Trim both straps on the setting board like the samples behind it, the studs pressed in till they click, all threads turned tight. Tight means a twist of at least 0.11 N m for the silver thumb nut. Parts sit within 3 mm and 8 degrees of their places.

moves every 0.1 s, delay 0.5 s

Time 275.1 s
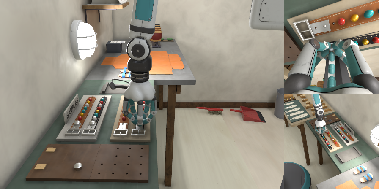C523 R498602431500600500587500550023t500480646i518494646m511515646r489516646l482494646e523440429

R501499500500448500500
R501500500500448500500
R501500500500449500500l501500500
R501499500500449500500
R501499500500448500500
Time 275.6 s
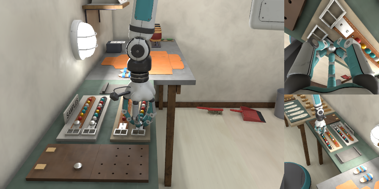C523 R497602431500600500518500598027t500479647i520493647m513518647r487518647l479493647e523440429

R502499501500448500500
R502499501500448500500
R501499500500449500500
R501499500500449500500
R501499500500448500500
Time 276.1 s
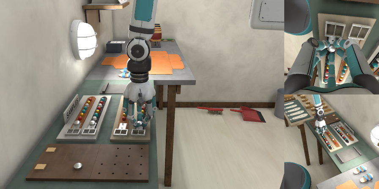C523 R497602431500600500430500571027t500479647i520493647m513518647r487518647l480493647e523441428

R501499501500448500500
R501499501500448500500
R501499500500449500500
R501499500500449500500
R501500500500448500500
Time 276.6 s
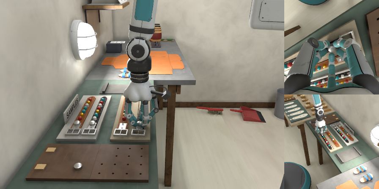C523 R498602431500600500401500483027t500479647i520493647m512518647r487518647l480493647e523440428

R501500501500448501500
R501500500500452501500
R501500500500470500500
R501500500500489500500
hold
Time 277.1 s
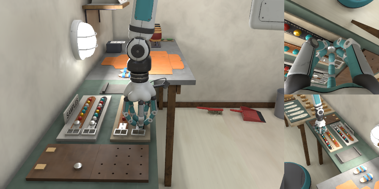C523 R497602431500600500457500410027t500479647i520493647m512518647r487518647l480493647e523440428

hold
R501499501500501500500t500502500i498501500m499498500r501498500l502501500
R501499501500503500500t500506500i495502500m497495500r503496500l505502500
R501499500500508500500i495502500r503496500l506502500
R502499500500516500500t500506500i494502500m496495500r503495500l506502500
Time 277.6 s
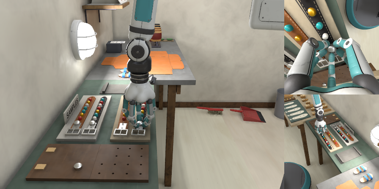C523 R497602431500600500512500401027t500479647i520493647m512518647r487518647l480493647e523441429

R502499500500532500500t500501499i498501499m499498499r501499499l502501499
R501500500500546500500t500513493i483506489m489486489r510486490l517506489
R501502500500552500500t500523484i469510475m480474475r519474476l531510475
R501501501500553500500t500530477i461513464m475467464r523467465l539512463
R502502501499554500500t500528479i464511468m477469468r521469470l537512467
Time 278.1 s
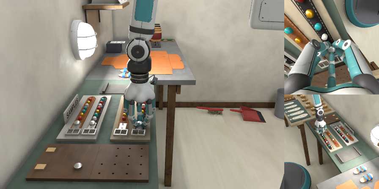C523 R497602431500600500503500400020t500483647i517495648m511514647r489515647l483494648e523441429

R502504500499554500500t500522483i467510471m479472471r519472472l534511470
R502504500500554500500t500523482i466511469m478472469r519471470l534512468
R502504500500554500500m478471468r520471469l535512467
R502504500500554500500
R502504501500554500500
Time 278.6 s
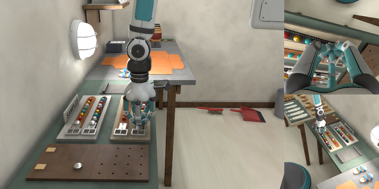C523 R497602431500600500426500433008t500489644i512497644m508510645r493511644l488496645e523441428

R502504501500554500500
R502504500499554500500
R502504500499554500500
R502504500500554500500
R502504500500554500500
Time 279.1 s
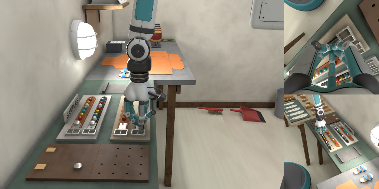C523 R497602431500600500404500527008t500489644i512496644m508510645r494511644l488496645e523441428

R502503500500554500500
R502503500499554500500
R502503500499554500500
R502503500500554500500
R502502500500550500500
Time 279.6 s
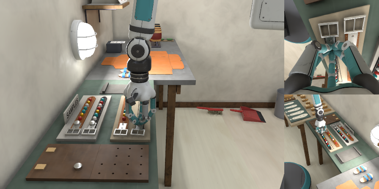C523 R497602431500600500471500596008t500489644i512496645m508510645r494511644l488496645e523441429

R502502500500532500500
hold
hold
R504502500499501499500
hold
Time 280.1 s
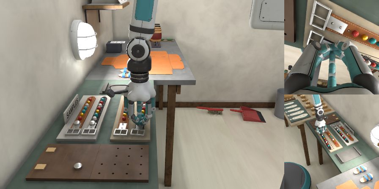C523 R497602431500600500564500577008t500489644i512496645m509509645r494511644l488497645e523441428

hold
R504503500500514500500
R504503500499529500500
R504503501499535499500
R504503501499534499500i465514467l535508468
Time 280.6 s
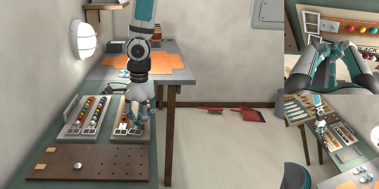C523 R497602431499600500577500563008t500489644i512495645m510509645r495512644l488497644e523440428

R504503500500522499500
hold
hold
R504503501499501499500
hold
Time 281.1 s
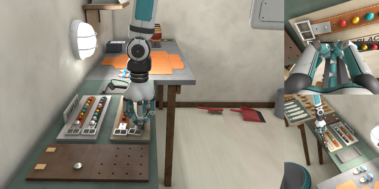C523 R497602431499600500596501529009t500490643i512492645m512506645r498514644l487500644e523440428

hold
R504502501i466515468m474475469r515469470l535506469
Rt500515489i474512479m479482479r510476480l526504480
Rt500499498i493506494m491498494r499492495l507498495
Rt500488503i509501501m501511502r489505502l491494502
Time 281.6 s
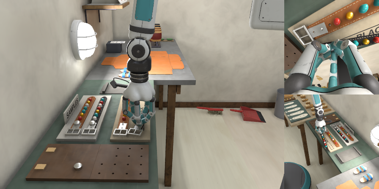C523 R497602431499600500599501517009t500490644i512491645m513506645r499514644l488501644e523440428

R504501500t500487503i511500502m502514502r487507503l489493502
Ri512500503m505515504r487509505l487492504
Rt500493502i511501502m503508502r494505502l492495502
R500498501t500498501i504501501m501503501l498498501
R501494501i500501500m499500500
R501490500
R500487498500499500500
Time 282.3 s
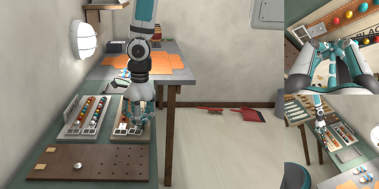C523 R498602431500600500599500516024t500479646i518492645m513515645r490517645l481496645e523441429

R498486496500496500500
R493487490500484500500
R489490485500470500500
R487494484500459500500
R488497485500452500500
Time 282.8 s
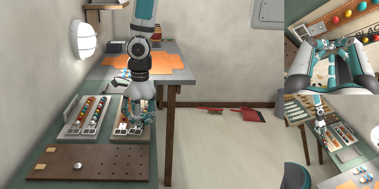C523 R497600431500600500599500516033t500476647i524493647m514520647r486520646l476492647e523439429

R490499487500450500500
R490499487500449500500
R490499487500449500500
R490499486500449500500
R490499486500449500500
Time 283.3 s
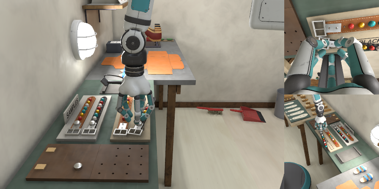C523 R493595425500600500584500554033t500476647i523493647m514520647r486520646l477493647e525435424

R491499487500449500500
R490499487499449500500
R490499487499450500500
R490499487500450500500
R490499487500449501500
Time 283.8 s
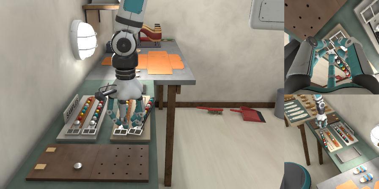C523 R487595417500600500506500600033t500476647i523493647m514520647r486520646l477493647e524437418

R490499487500449501500
R490499486500449500500
R490499486500449500500
R490499487500449500500
R491499487500449500500
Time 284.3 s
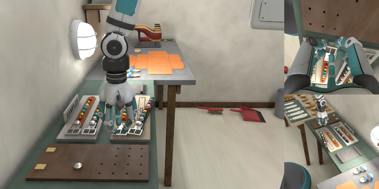C523 R480595409500600500417500556033t500476647i523493647m514520647r486520646l477493647e523440413

R490499487500449500500
R490499487500449500500
R490499486500449500500
R490498486500449501500
R490499487500449501500
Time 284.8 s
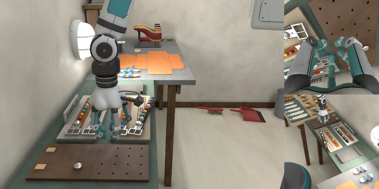C523 R475595402500600500404500473033t500476647i523493647m514520647r486520646l477493647e523442409

R491499487500449500500
R490499487500449500500
R489498487500449500500
R490499487500450500500
R490499486500450501500
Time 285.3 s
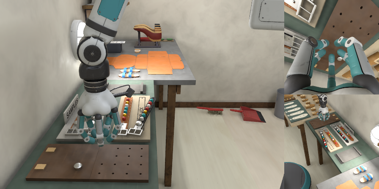C523 R469595395500600500466500406033t500476647i523493647m514520647r486520646l477493647e522445405

R490499485500450501500
R487499482500456500500
R485498480500465500500
R490498487500480500500
R497499496
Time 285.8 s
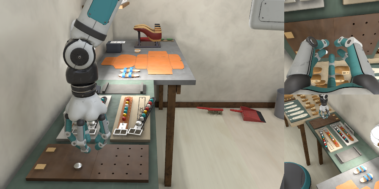C523 R463595387500600500556500417033t500476647i523493647m514520647r486520646l477493647e522450401

hold
R502499501499500501500
hold
R501498501500500500500
hold
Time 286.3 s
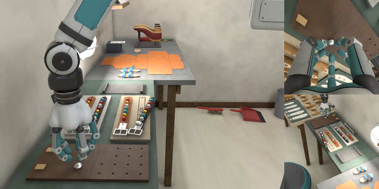C523 R456595378500600501596500473033t500476647i523493647m514520647r486520646l477493647e521456397

R501499500
R502501500
R502510500
R502518500
R502520500
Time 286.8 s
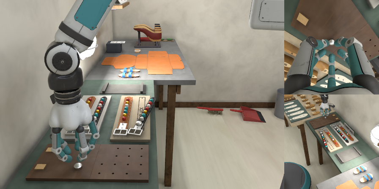C523 R456595378500600500597500474033t500476647i523493647m514520647r486520646l477493647e521455397

R501515500
R501511501
R501507501
hold
R502501500
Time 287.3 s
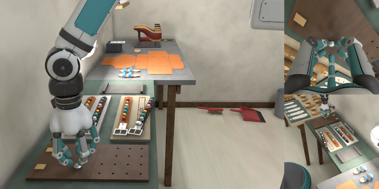C523 R456599378500600500597500474033t500476647i523493647m514520647r486520646l477493647e521459397

hold
hold
Rt500504500i496501500m498497500r502498500l504501500
Rt500505500i495501500m497496500r503496500l505501500
Rt500505500m497496500
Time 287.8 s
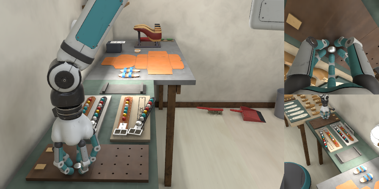C523 R456605378500600500597500474032t500476647i523493647m514520647r486520646l477493647e520464397

Rt500505500i495502500m497496500r503496500l505502500
Rt500505500i495502500m497496500r503496500l505502500
Rt500505500i495502500m497496500r503496500l505502500
Rt500501500i495502500m500499500r503496500l506502500
Rt500504498i496501498m497496498r502496498l505501498
Rt500505497i494502496m496494496r503495496l506502496
hold
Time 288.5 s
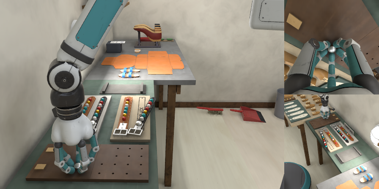C523 R456605378500600500597500474023t500481647i519494647m511516647r488516647l481494647e520465397

hold
Rm497495497
hold
hold
hold
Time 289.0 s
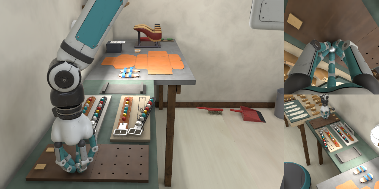C523 R456605378500600500597500474018t500484647i516495647m510515647r490514647l484495647e520464397

hold
R502499501
R502496501
R502491501
R502486502
R504485506
R507485512
R512488521i495501497r504496498
R516492529
R519496536
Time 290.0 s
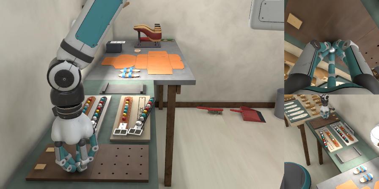C523 R456603378500600500597500474018t500484647i516495647m510514647r490514646l484495647e520463397

R522498542
R525499546
R526499548
R526498548
R525498548
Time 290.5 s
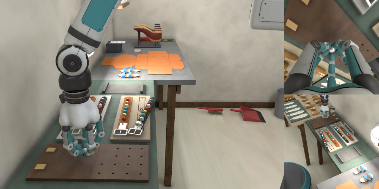C523 R460597387500600500597500474018t500484647i516495646m510514647r490514647l484495647e521453401

R524500545
R522501540
R518503531
R512505521
R506506511
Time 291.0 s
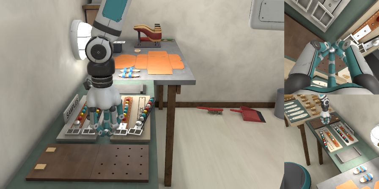C523 R473597411500600500597500474018t500484647i516495646m510514647r490515647l484495647e521444415

R503506504
R501505501i495502498m496496497r503495497l506500497
R501505500
R501504500
hold
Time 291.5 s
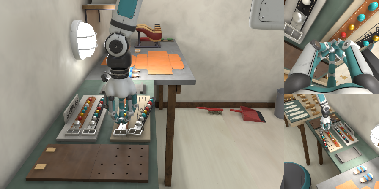C523 R482599430500600500597500474018t500484647i516495646m510514647r490515647l484495647e522442427

hold
hold
R501499500500508500500t500506497i493502496m496493497r505494496l507503496
R501500500500518500500t500511494i486504492m492488493r509489492l514505492
R501500500500532500500t500516490i479507486m487482487r513483486l521507486
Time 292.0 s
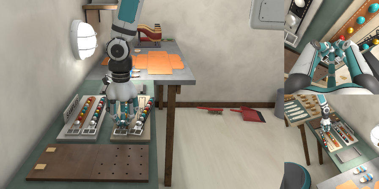C523 R482602431500600500597500474018t500484647i516495647m510515646r490514646l485495647e521445428

R501500500500545500500t500516490i479507486m486482486r513482486
R501500500500552500500l521505487
R502501500500553500500i480508487
R502503501500553500500t500507497i486505492m492489493r506489493l513503493
R502503501500554500500t500508496i485506491m492488492r507489492l514503492
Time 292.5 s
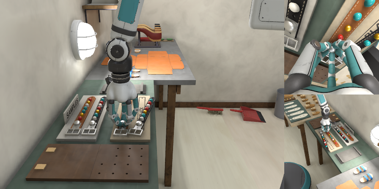C523 R482602431500600500590500457017t500484647i515495646m510514646r491514646l485496646e521445428

R502503501500554500500t500508495i484506490m491487491r508487491l515504491
R502504500500553500500t500509494i483507489m491486490r509487490l516504490
R502504500500553500500t500510494i482507488m490485489r509486490l517504489
R502504500500553500500r510485489l518505488
R502504500500553501500
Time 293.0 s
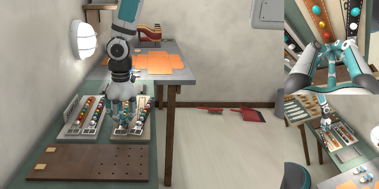C523 R482601431500600500507500400008t500490644i513495645m507511644r493511644l488497644e521445428

R502504500499553501500
R502504500499553500500
R501504500499553500500
R501504500500553500500
R501504500500554500500
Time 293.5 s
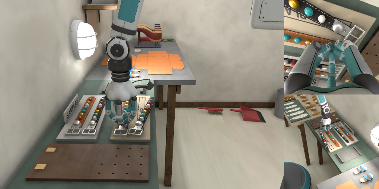C523 R482601431500600501427501432008t500489644i513494645m507510644r493511644l488497644e521445428

R501504500500554500500
R501503500500553501500
R501503500500553501500
R501503500499553501500
R501503500499553501500
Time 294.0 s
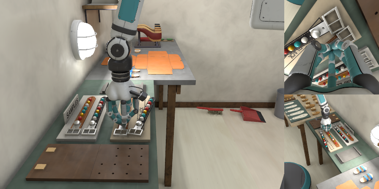C523 R482601431500600500403500523008t500489644i513494645m507510644r493510644l488497644e521445428

R501503500500553500500
R500503500500554500500
R500503500500554501500
R501503500500553501500
R501503500500553501500
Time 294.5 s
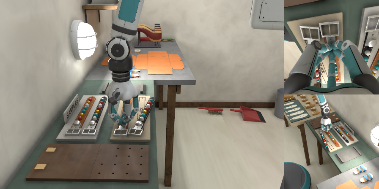C523 R483601431500600500465500594008t500489644i513494645m507510644r493511644l488497644e521445428

R501503501500553500500
R501503501500553500500
R501502501500553501500
R501502501500540501500
R501502501500519500500
